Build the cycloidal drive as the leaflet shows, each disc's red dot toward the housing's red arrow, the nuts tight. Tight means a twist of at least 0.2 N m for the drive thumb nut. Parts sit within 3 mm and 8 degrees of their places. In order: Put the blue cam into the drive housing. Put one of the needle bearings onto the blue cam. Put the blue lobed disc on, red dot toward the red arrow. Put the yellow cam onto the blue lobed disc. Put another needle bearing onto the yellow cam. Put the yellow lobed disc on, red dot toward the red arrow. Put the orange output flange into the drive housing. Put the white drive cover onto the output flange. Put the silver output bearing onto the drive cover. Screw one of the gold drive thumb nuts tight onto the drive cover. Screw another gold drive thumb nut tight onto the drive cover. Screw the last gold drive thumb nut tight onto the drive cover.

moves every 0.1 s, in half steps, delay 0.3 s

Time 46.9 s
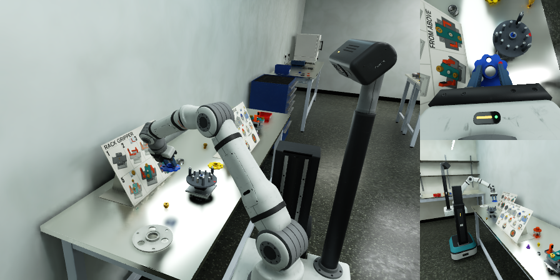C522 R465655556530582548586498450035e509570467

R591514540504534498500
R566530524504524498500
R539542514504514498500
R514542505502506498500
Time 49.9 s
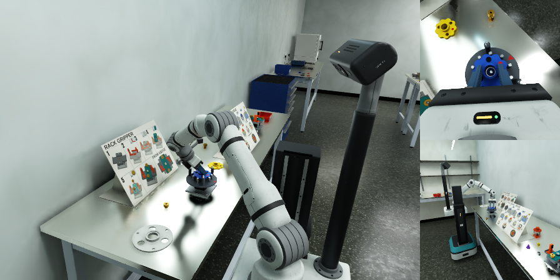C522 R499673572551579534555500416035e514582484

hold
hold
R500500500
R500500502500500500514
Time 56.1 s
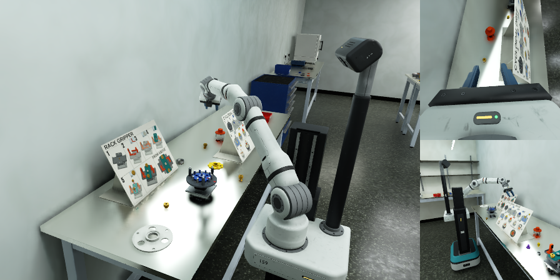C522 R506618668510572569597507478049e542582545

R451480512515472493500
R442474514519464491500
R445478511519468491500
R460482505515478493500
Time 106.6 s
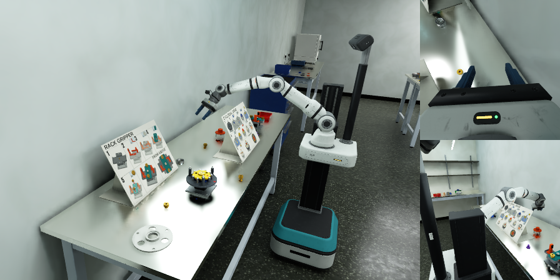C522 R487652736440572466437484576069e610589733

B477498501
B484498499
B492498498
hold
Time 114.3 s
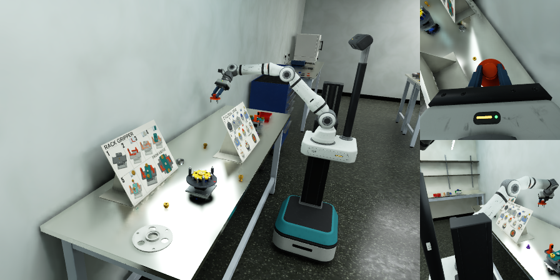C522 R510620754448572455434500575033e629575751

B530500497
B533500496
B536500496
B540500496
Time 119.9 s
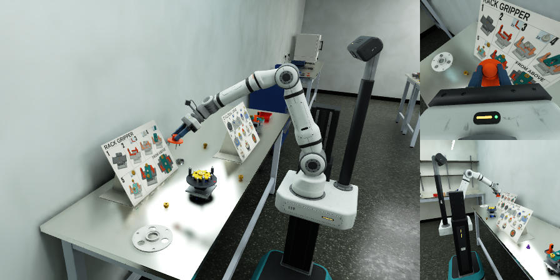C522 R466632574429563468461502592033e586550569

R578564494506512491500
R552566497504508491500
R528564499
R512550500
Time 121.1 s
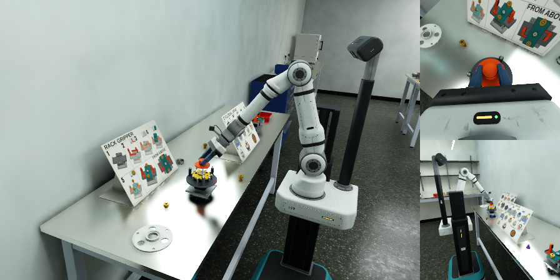C522 R496658571432572483476500597033e595547565

R500522498
R502518500
R500518500
R500512500
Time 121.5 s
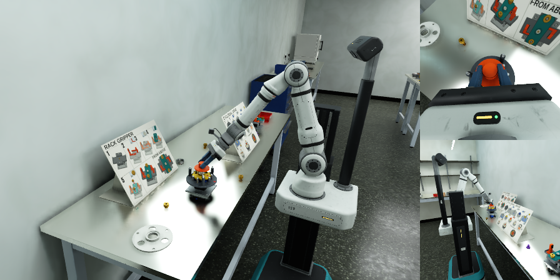C522 R496663570432572483476500597033e592548566

hold
hold
hold
R500506500
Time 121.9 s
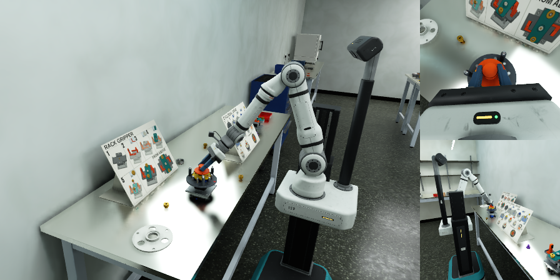C522 R496666570432572483476500597033e589549567

R500512500
R500518500
R500516500
R500510498
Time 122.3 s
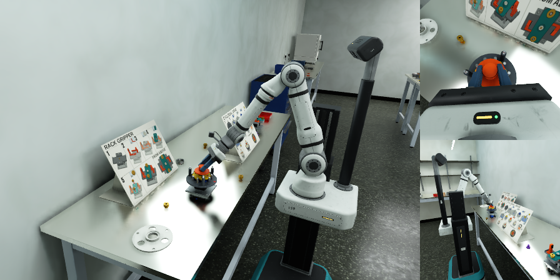C522 R496667570432572483476500597033e589549567

hold
hold
R500504500
R500500500500500500515
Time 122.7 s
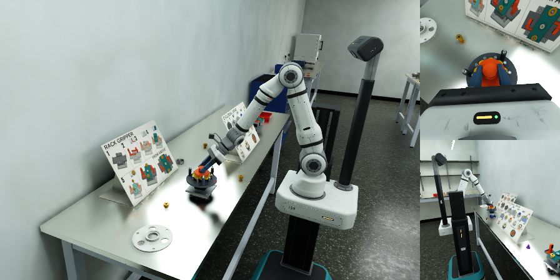C522 R496668570432571483476500597033e587550567

hold
hold
hold
hold
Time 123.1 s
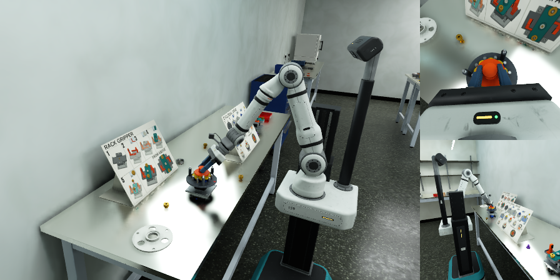C522 R496668570432571483476500597033e587550567

R500498500
hold
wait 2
R500492498
R498484498500500498500
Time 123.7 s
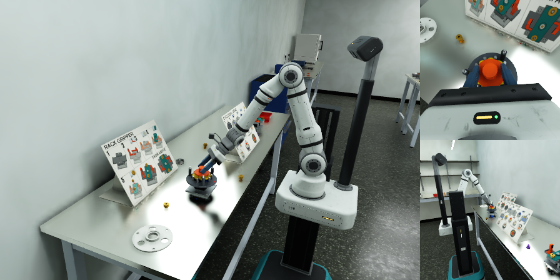C522 R496668570432571483476500597048e587550567

R495468495
R488458488500496498500
R472460470500492500500
R453472454500488500505
R437492430500482498500
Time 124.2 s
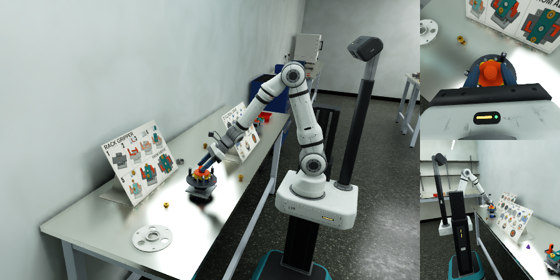C522 R495664569432572483476500597048e590548566

R427508414500478498513
R428518403500476498500
R433520398500476498511
R440522395500478498500
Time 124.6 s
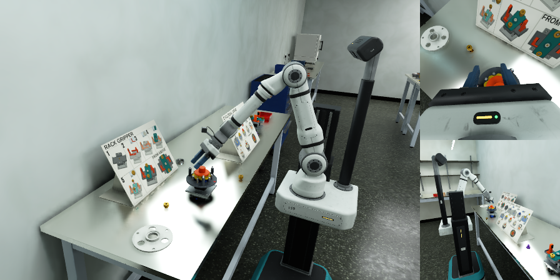C522 R486659560435572477467501594048e588549564

R446524390500478498508
R451528387500478498500
R457530388502478500508
R463532387502480500500
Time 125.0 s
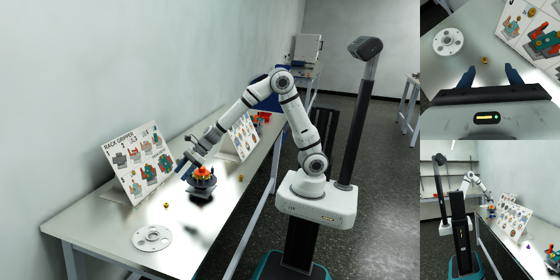C522 R471663539441574467452501588068e574555558

R469532384502480500506
R477534382502480498500
R483536383502480498500
R489534392502482500500
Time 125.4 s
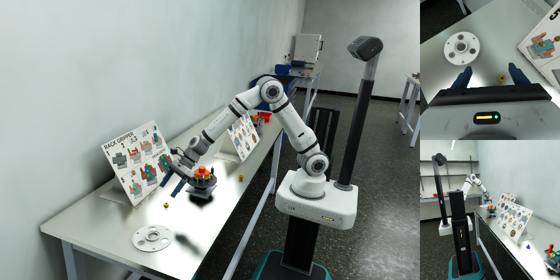C522 R462669515448575459439501579084e562564549

R493530404500486500500
R497522429500490500500
R500514455500492500500
R500506480
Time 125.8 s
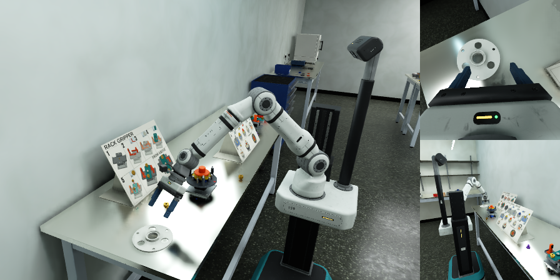C522 R457677491455577454428500570091e553573538

hold
hold
hold
hold
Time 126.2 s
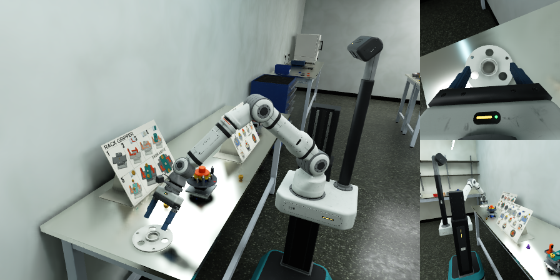C522 R457681480458577452424500566091e551578533

R497512492500500500493
R493528483500500500485
R490544479
R491548481500500502500
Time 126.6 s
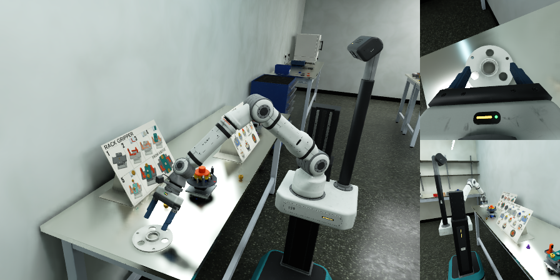C522 R457681480458577451425500566091e551578533

R494538489
R499524496
R500510500
hold
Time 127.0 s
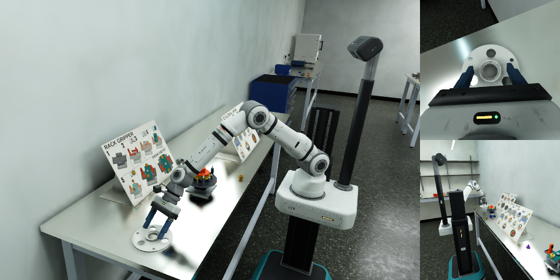C522 R455690476458577452424500565076e547584530

hold
R500502500500500500460
R500502500500500500460
R500502500500500500460
hold
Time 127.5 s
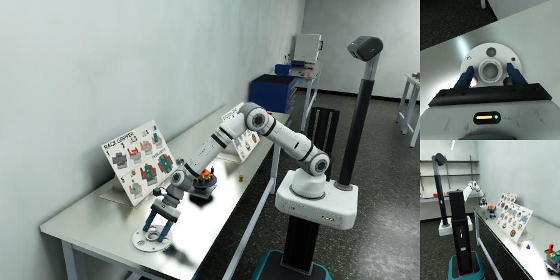C522 R455692476458576451424500565076e546586529

R500502500500500500460
R500502500502500500460
R500502500502500500490
R500502500500500500490
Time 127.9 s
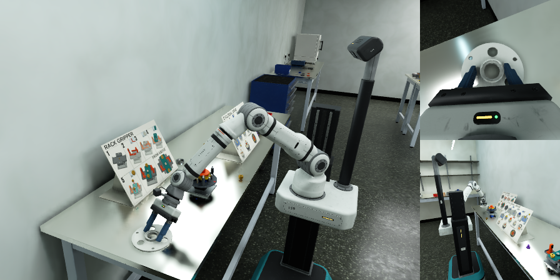C522 R455692476458576451424500565058e546586529

R500502500500500500490
hold
hold
hold
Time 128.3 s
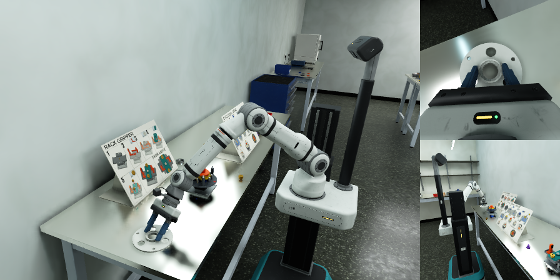C522 R455692476458576451424500565055e546586529

hold
R500494500
R501484504
R501464516
R502450536
R505436564
R510432588502502500500
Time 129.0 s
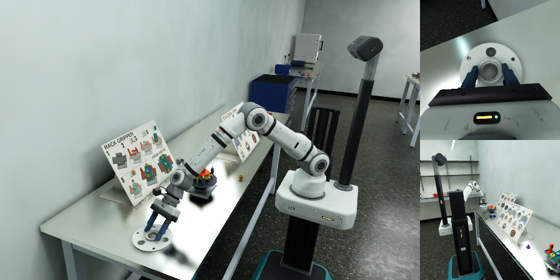C522 R455691476458577451424500565055e546585530

R517432605
R524434611
R532436612502500500500
R540438611502502500500
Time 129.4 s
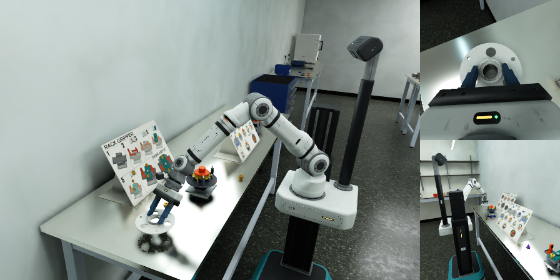C522 R456678489457577452425500566055e552576537

R548440609502502498500
R554444608502502498500
R564446604502502498500
R571450601504502497500
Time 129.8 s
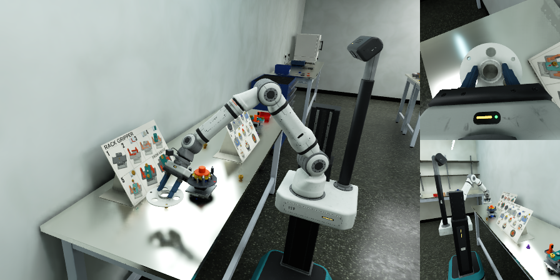C522 R463665512457577453425499567055e562563550

R577454598
R579464598502502498500
R575478600502502498500
R570492605502502498500
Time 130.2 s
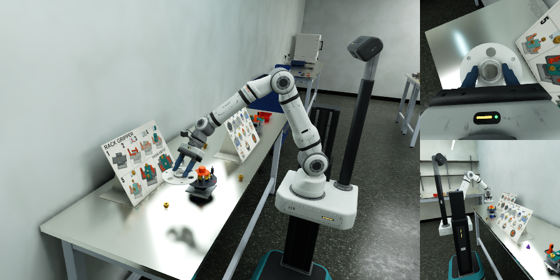C522 R476653534457578454427499568055e578553559

R567508610502504498500
R565518614
R567520612500504500500
R568522606498504500500
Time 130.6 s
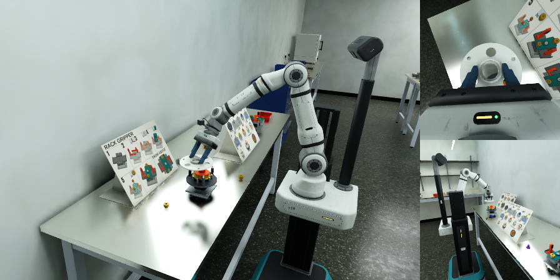C522 R492647555457578455427499569055e592548565

R562526584498504500500
R550530562498504502500
R531528535
R515524518
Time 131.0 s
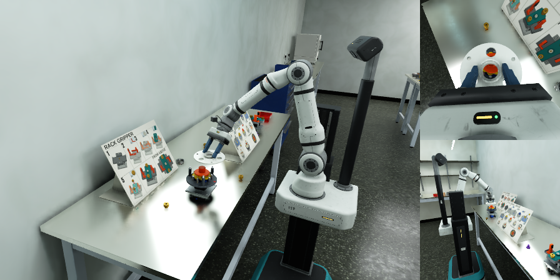C522 R507651577455578456430500571055e598547571

R505514505
hold
hold
R488500490
